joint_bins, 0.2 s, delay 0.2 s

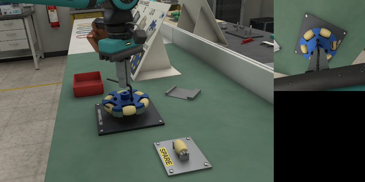R joints -3 6 94 0 80 -103, 718 37 952, 0 0 -100, -96 -28 0, 4. Camera 441 -515 1194, 45 80 -40, 85 -52 -6

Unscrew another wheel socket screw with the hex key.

128 128 128 128 128 128 0
